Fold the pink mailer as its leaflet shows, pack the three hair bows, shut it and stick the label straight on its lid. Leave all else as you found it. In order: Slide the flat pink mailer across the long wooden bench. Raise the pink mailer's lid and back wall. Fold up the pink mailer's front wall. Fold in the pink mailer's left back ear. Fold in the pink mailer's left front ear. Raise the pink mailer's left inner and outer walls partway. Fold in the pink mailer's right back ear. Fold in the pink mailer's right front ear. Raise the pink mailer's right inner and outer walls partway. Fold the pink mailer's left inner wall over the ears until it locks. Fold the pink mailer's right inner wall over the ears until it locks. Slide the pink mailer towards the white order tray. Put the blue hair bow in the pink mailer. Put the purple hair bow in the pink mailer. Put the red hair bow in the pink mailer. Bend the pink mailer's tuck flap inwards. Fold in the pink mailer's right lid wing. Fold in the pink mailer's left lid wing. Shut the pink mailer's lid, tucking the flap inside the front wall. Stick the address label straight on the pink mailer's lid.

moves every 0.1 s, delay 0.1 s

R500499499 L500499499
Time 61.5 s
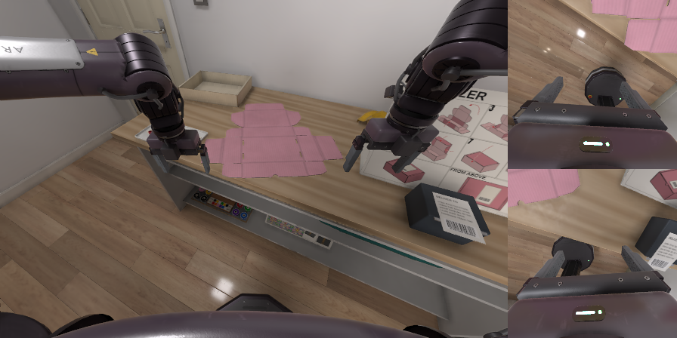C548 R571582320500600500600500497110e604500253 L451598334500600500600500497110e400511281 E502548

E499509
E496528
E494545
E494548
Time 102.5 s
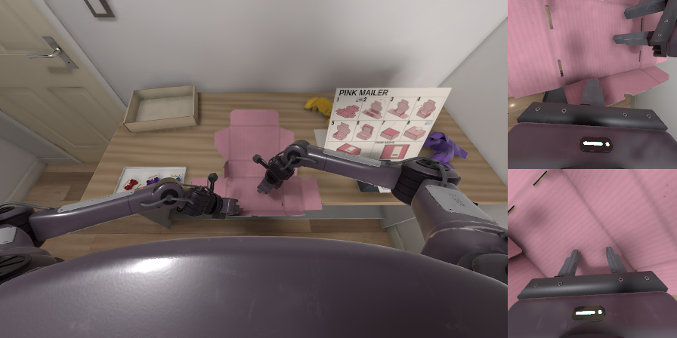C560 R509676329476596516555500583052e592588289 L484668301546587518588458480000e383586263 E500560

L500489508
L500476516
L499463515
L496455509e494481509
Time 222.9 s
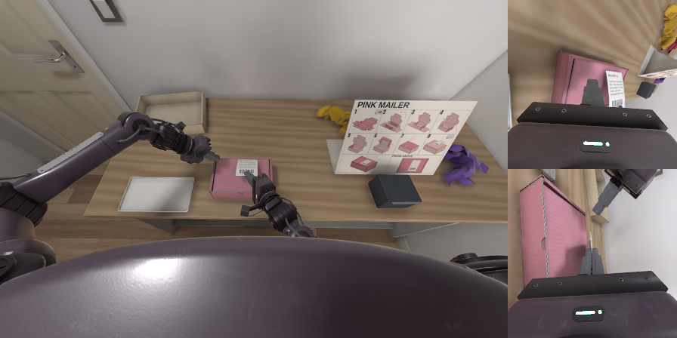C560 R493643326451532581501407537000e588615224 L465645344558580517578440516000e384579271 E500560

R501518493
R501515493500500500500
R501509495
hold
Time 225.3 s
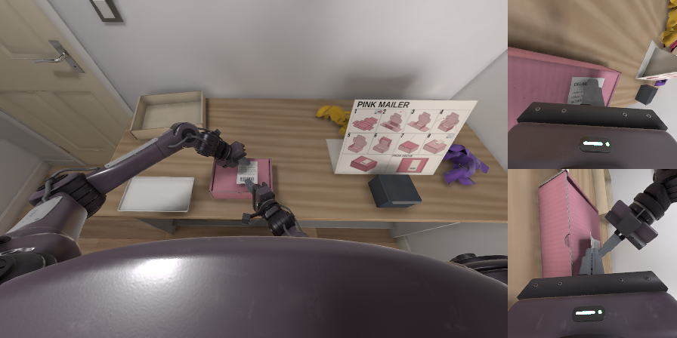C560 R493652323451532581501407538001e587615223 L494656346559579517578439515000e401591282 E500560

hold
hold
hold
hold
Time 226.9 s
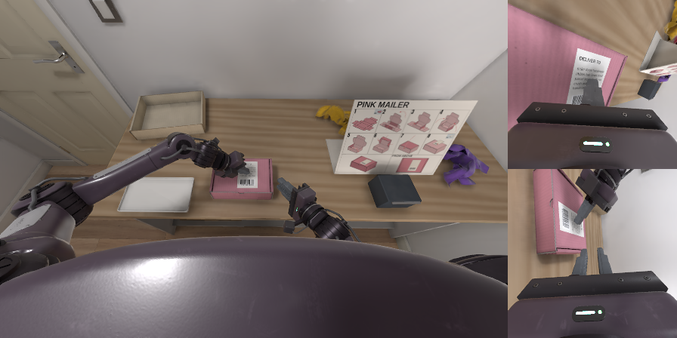C560 R521632313450533580501407538018e616588219 L493655334558580517578440516000e395590276 E500560

L499501469
R499499498 L499510484
L500512496
L500507501
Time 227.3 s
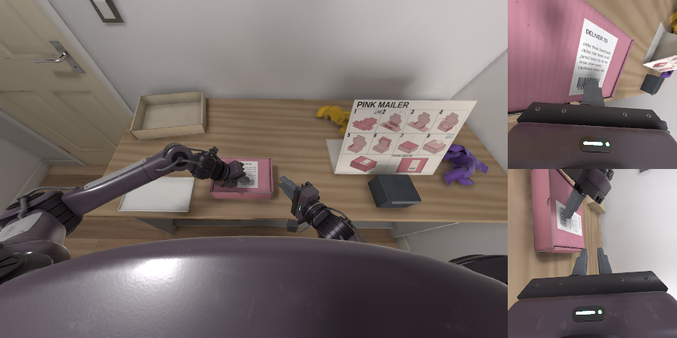C560 R522631313451532581501407538018e619586220 L493657326558580517578440516000e392591272 E500560

L499500500
L499493500
L499488499
L500485499
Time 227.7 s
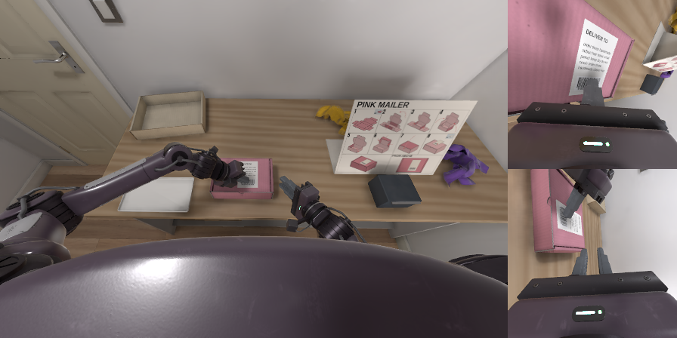C560 R522632313451533581501407538018e618586220 L493655326558580517578440516000e391590272 E500560

L500489499
L500495499
hold
hold
L500499499
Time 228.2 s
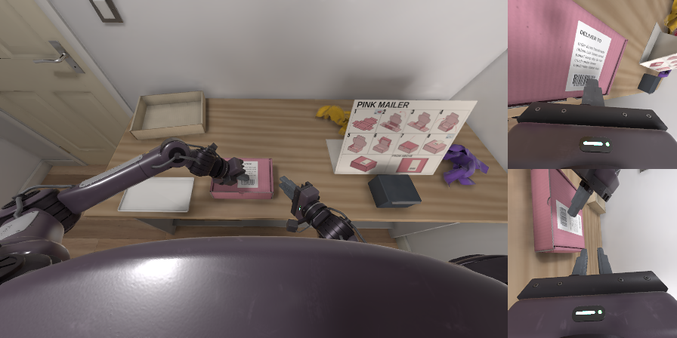C560 R522632313451533581501407538018e618586220 L493652326558580517578440516000e391590272 E500560

hold
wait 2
R510494500500500500540 L493489499500500500540
R521489502500500500540 L486478499500500500540
R523489501500500500540 L476472499500500500540e482479495
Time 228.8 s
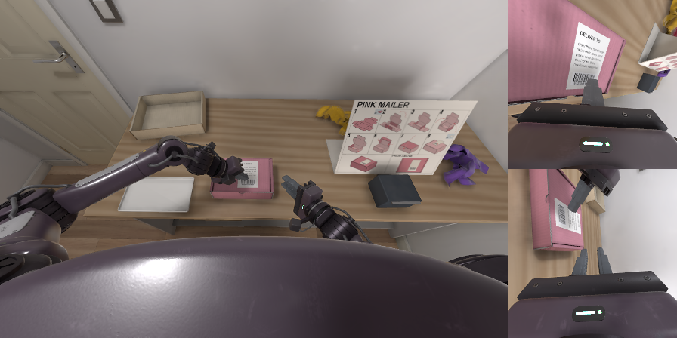C560 R527629314451533581501407538018e622579222 L490647326558580517578440516000e389587272 E500560

R519490501500500500540 L467471499500500500540
R510493500500500500540 L462472499500500500540
R503497500501500500531 L461476499500500500540
L467481499500500500528
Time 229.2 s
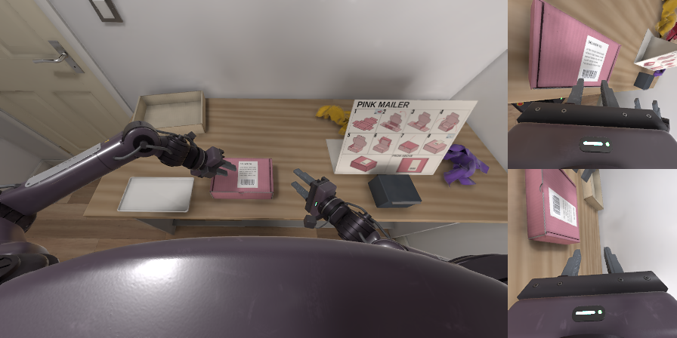C560 R532626314450532581501407538058e626570226 L474635326558580517578440516046e378576265 E500560

L477487499
L489493500
hold
hold
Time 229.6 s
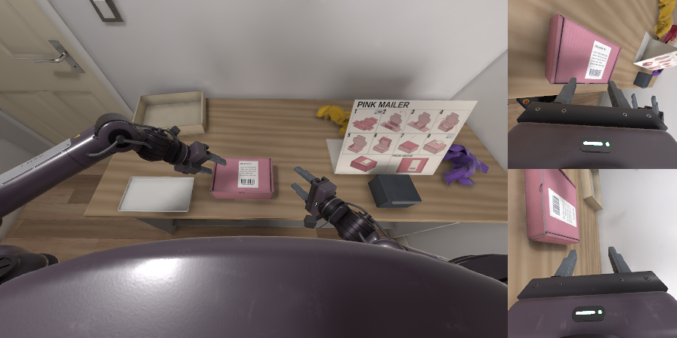C560 R532626314450532581501407537060e626571226 L468632326558580517578440516060e376572262 E500560

hold
hold
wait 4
L501500499
hold
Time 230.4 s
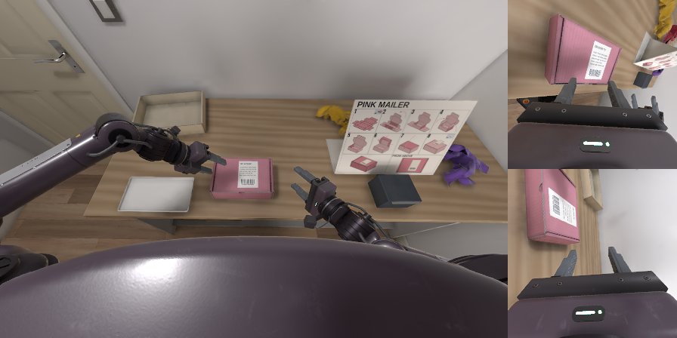C560 R532627314450532581501407537060e626571226 L468632326558580517578440516060e376572262 E500560

hold
hold
hold
hold
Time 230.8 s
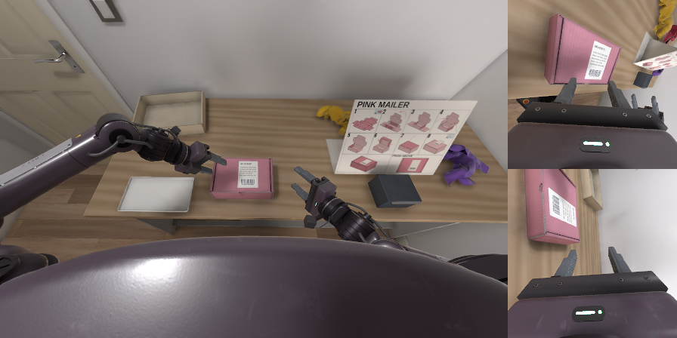C560 R532626314450532581501407537060e626571226 L469632326558580517578440516060e376572262 E500560

hold
hold
hold
hold
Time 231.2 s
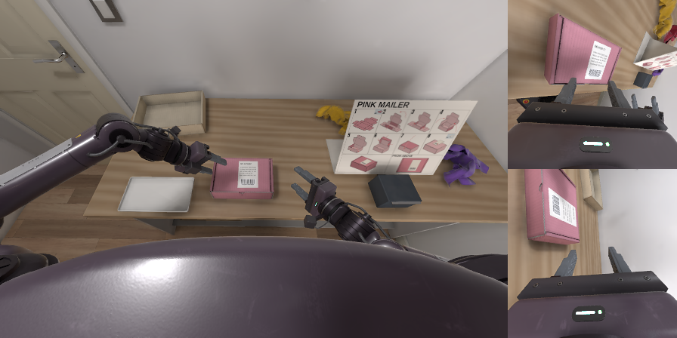C560 R532626314450532581501407537060e626571226 L469632326558580517578440516060e376572262 E500560

done
